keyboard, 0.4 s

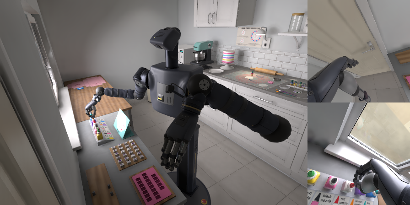R -558 682 1233, 0 100 0, -97 0 -26, 5, tips 15 36 124, 24 56 125, 6 57 125, -11 43 55, -22 42 51. L 44 386 424, 0 100 0, 67 0 74, 96, tips 15 12 123, 21 -106 124, 4 -106 125, -13 -107 122, -28 -104 102. Base. Camera 860, -3 44 90, 100 7 0

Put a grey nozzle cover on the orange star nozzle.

R> a30 f4 w73 e12 x5 middle 0 -1 0
